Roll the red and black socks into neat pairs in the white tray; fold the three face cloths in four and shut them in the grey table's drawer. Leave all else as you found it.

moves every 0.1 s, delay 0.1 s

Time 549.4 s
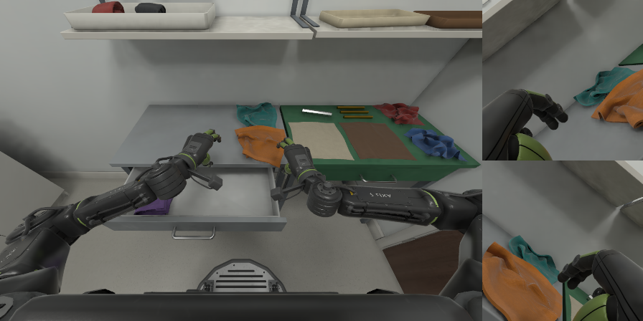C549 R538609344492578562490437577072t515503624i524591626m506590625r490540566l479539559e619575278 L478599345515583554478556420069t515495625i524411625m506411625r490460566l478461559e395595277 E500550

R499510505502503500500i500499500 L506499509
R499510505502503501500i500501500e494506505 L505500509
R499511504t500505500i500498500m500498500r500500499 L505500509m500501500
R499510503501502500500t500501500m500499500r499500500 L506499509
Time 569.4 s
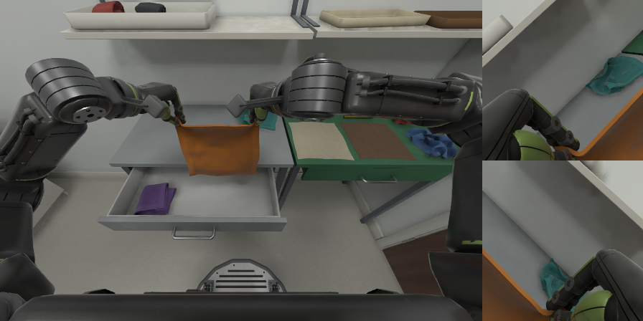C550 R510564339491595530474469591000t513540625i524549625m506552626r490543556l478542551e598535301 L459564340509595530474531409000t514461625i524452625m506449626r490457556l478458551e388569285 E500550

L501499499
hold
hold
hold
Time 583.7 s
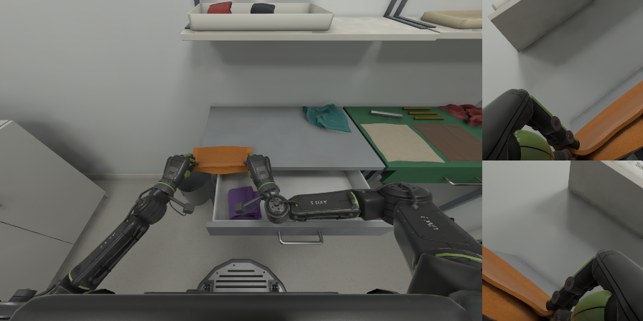C549 R508620347479564574482423562000t513540625i524549625m506552626r490543556l478542551e598590292 L456620347521565574482576438000t514461625i524452625m506449626r490457556l478458551e399614234 E500550

hold
R500500499
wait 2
R500498500
R500497501t503514495i498496498m500494496r500499502l500499501 L501498501t502486495i498504498m499506496r500501502l500500501
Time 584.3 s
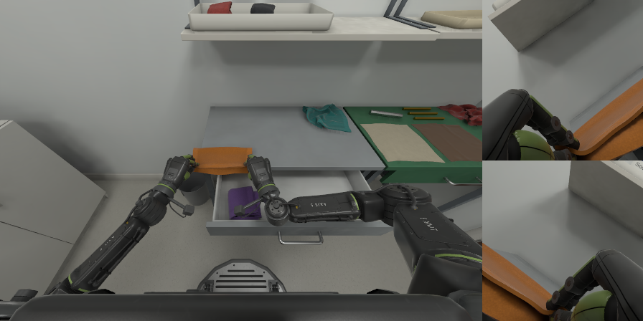C549 R508621346479564574482424562000t513540625i524549625m506552626r490543556l478542551e597590291 L456620346521565574482576438000t514461625i524452625m506449626r490457556l478458551e399615233 E500550

R500497502t502503498i500505500m500502498r500499504l501499503 L501497502t502497498i500495501m500498498r500501504l500501503
R500497501t502499499i500507500m500504499r500497507l501498507 Lt501500499i500494500m500496499r500503507l501502507
R500497500t502493499i501514500m499509499r500498508l501499505 L501498500t502507499i501486500m500490499r500502508l501502506
R500497500t502496500i500510499m500505501 L501497499t502504499i500487500m500494500
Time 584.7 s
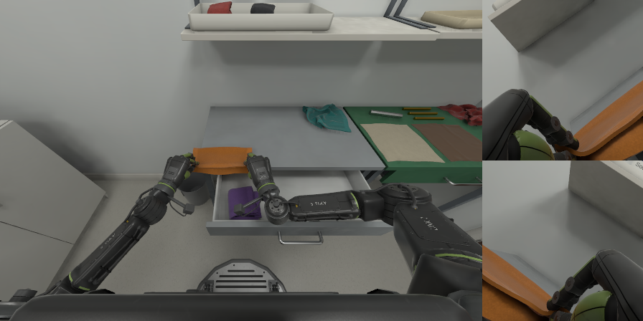C549 R508620346479564574482424562000t514539624i524552626m506555625r490541561l479540556e597590292 L457620347521565574482576438000t514461624i524448626m506446625r490459561l479460556e399614234 E500550

R500497499t501491500i500513499m500508500r500500502l500500502 L500497498t501509500i499486499m500490500r500500502l500500502
R501497497i500506500r500500501 L500498497i499494500m500494501r500500501l500500502e498498499
R501497494t500494500i500504500m500506500r500500501l500500502 L500498495t500506501i500497500m500495501r500500501e498498497
R501498493t500494500i500504500m500506500 L500497493t500506500i500497500m500495500e498498495
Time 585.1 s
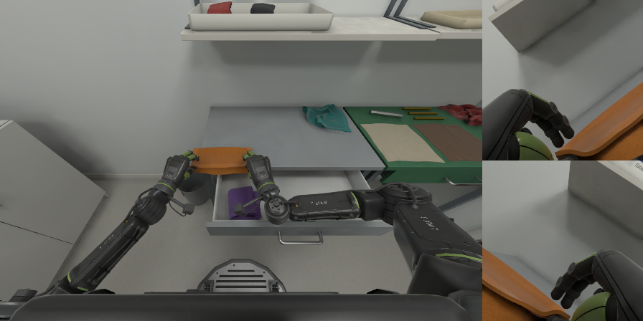C549 R508619345479564574482423562020t515529624i524565625m506564625r490540566l479540559e598590291 L457619346521565574482576438021t515471624i524434625m506435625r490460566l479461560e398614234 E500550

R501498493i500503500l500499501 L500496492t500504500e498498494
R501497493t500495500i500505500m500505500 L500496493t500505500i500496500m500495500e498498495
R501496493 L500496494m500497500e496496497
R501495494499500500500t500495500i500504500m500504500 L500495494499500500500t500505500i500496500m500496500
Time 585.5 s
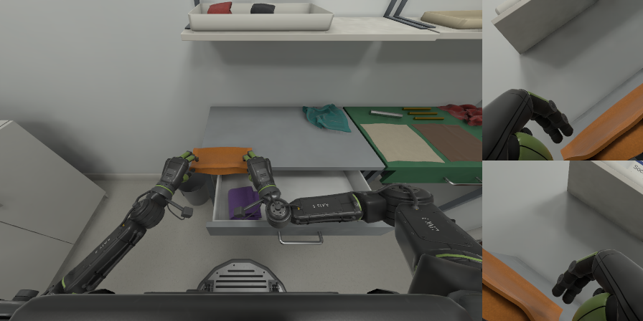C549 R508618343479564574482424562031t515524624i524570625m506570625r490540566l478539560e598590291 L456618343521565574482576438031t515476624i524430625m506430625r490460566l479461560e397613232 E500550

R502495494498500500500 L500494494498501500500
R502494495497500499500t500495500i500504500m500504500 L499494495497502501500t500505500i500495500m500496500
R502493495496500499500 L499493495496502501500t500503500m500497500
R503493496496500499500 L499494495496502501500
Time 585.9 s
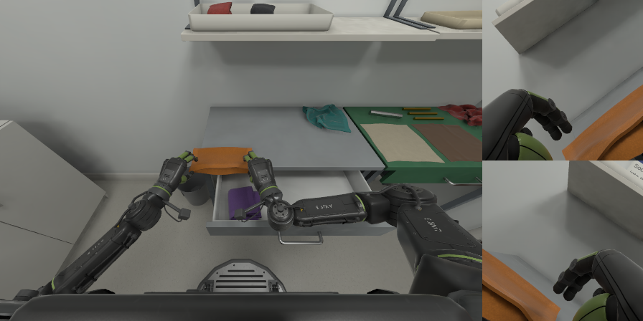C549 R509616340480568571481426565040t515519624i524574625m506575625r490540566l478539560e599589291 L456616341521568570480573435041t515481624i524425625m506426625r490460566l479461560e391608233 E500550

R502495497 L500496497
L500498499
R501499499
hold
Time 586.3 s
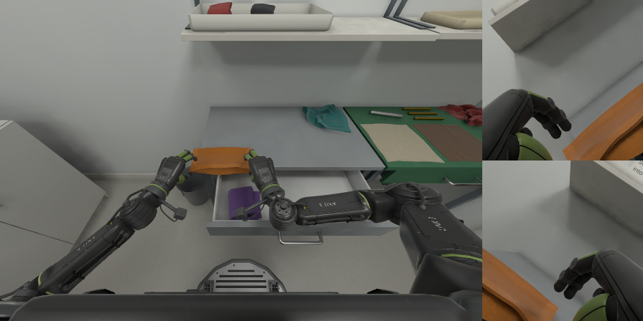C549 R509615340480569569481428567042t515518624i524575625m506575625r490540566l478539560e600588291 L456615340522569569479572434042t515481624i524425625m506425625r490460566l479461560e389606234 E500550

Rt500498500i500502500m500502500 L500498500499501501500t500502500i500498500m500498500
R503497499499500500500e502494502 L496493502496503503500
R506494498497501499500t500496500i500504500m500504500 L492489504493505506500t500503500i500497500m500497500
R510492499497501499500 L489489505492507508500
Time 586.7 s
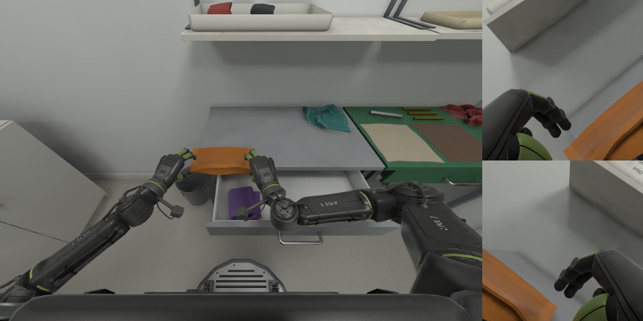C549 R511614339481571568481430569047t515516624i524578625m506578625r490540566l478539560e601586291 L454613341521575563471566431046t515484624i524422625m506422625r490460566l479461560e382597240 E500550

R512493498498501499500t500496500i500504500m500504500 L488491506493509508500t500503500i500497500m500497500
R515493498498501500500 L487493507495510508500t500503500
R515494498498501500500t500496500i500504500m500504500 L487495507496511508500t500503500i500497500m500497500
R515495499498501500500 L486497507498511508500
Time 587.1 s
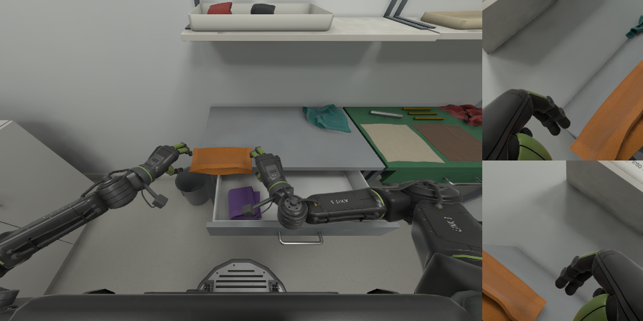C549 R516611338482573566481432571054t515512624i524581625m506582625r490540566l478539560e606583289 L449611343521581554455557431052t515486624i524420625m506420625r490460566l479461560e373578248 E500550

R515495498498501499500t500497500i500503500m500503500 L486499507500511507500t500502500i500498500m500498500
R515496498499502499500 L487502507501511507500t500502500
R514496498e510492494 L487502507502510506500
R510498499499501500500 L492500504501506503500e498489503
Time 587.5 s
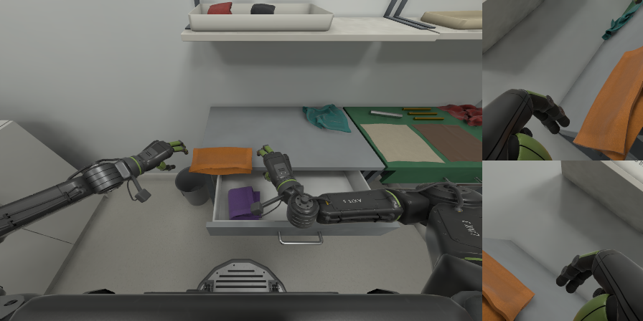C549 R522610338484574565482433572059t514510624i524584625m507584625r490540566l478539560e611580286 L443612346520583552439552441056t515488624i524418625m506418625r490460566l479461560e371567251 E500550

L497499501e500503498
Le501510496
Le502511497
Le502511497
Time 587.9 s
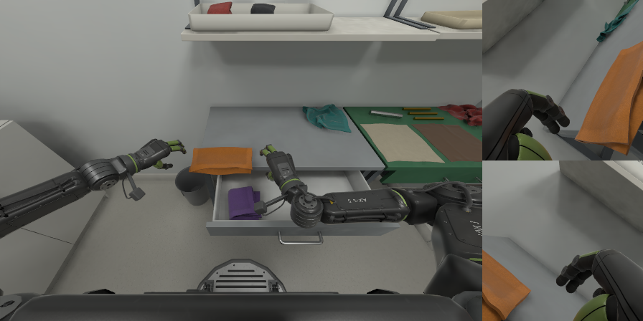C549 R523610338485575564482434573060t514510624i524584625m507584625r490540566l478539560e612579286 L442612347521583552438552441056t515489624i524418625m506418625r490460566l479461560e371569250 E500550

Le503513496
Le504515496
L501499500e504517495
Le506520495
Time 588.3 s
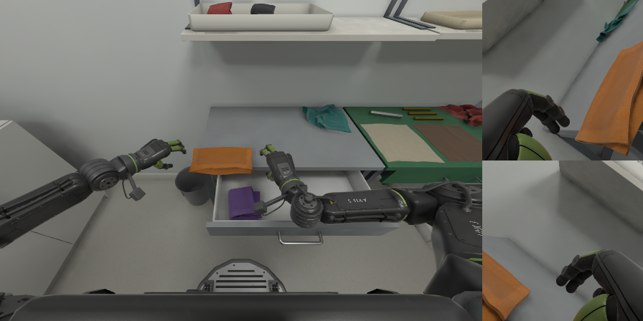C549 R523610338485575564482434573060t514510624i524584625m507584625r490540566l478539560e612579286 L442612347521583552438552442056t515489624i524418625m506418625r490460566l479461560e372575248 E500550

Le507522494
R503499499t501498500i500502500m500501500 L500500500501502501500t500501500i500499500m500499500e506518495
R508498499 L495503503502507503500e500500502
R513497499500501500500m500502500 L490504507503510505500t500502500i500498500m500498500e498490508
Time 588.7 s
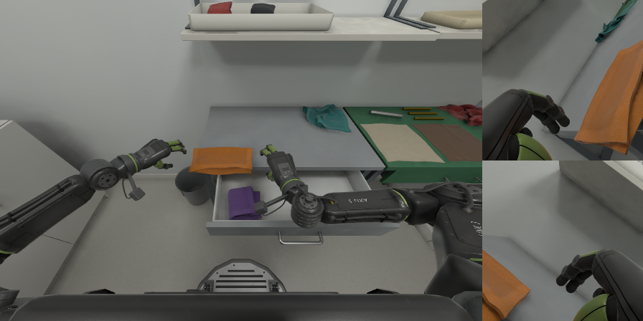C549 R525609338485575564482434573062t515508624i524585625m507585625r490540566l478539560e613578285 L441612347522583551434552445057t515489624i524417625m506417625r490460566l479461560e374581247 E500550

R515497499t500499500 L489505511504512506500e502500509
R516498499499501500500t500498500i500502500m500502500 L494507510505514505500i500498500m500498500e509517509
R516498499499502500500 L500508509506515502500e514527509
R516497498t500498500m500502500 L504508509507514501500t500501500
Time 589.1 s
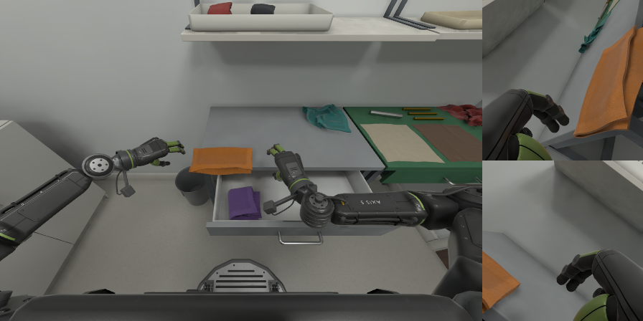C549 R531609338486576564484435574065t515507624i524587625m507587625r490540566l478539560e618575280 L438616352527581552422550463060t515491624i524415625m507415625r490460566l479461560e377586251 E500550

R516497498500501500500 L508508508506512499500
R516498499t500498500i500501500m500502500 L510508507505511498500
R515498499499501500500 L511508506505509497500
R515498499i500502500 L511508506505508497500t500501500i500499500m500499500
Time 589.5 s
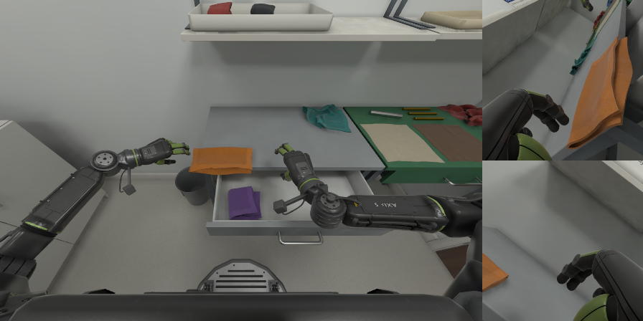C549 R538608337487576563485435575068t515505624i524588625m507589625r490540566l478539560e622572274 L442619355539575554419555481061t514491624i524415625m507415625r490460566l479461560e385596255 E500550

R516498498500501500500t500499500 L511508506504508497500
R516499498500502500500t500498500m500501500 L512507505503507497500
R515499499 L512507504502507496500
R513499499t500499500 L512507505502506496500
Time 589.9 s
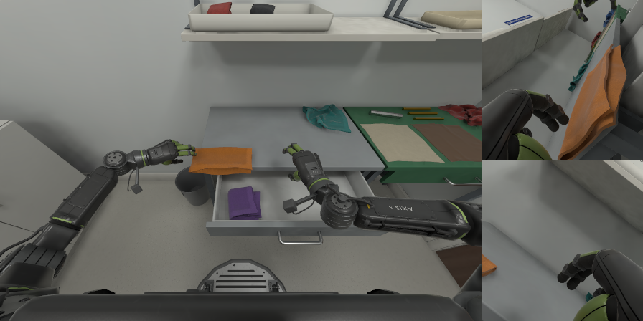C549 R544608337488576563486436575071t515503624i524590625m507590625r490540566l478539560e626570269 L448623358549570552421560493063t514492624i524414625m507414625r490460566l479461560e392602261 E500550

R508499499 L512507505502506496500
L511506503502505496500
R500499499 L506503502501503498500
hold
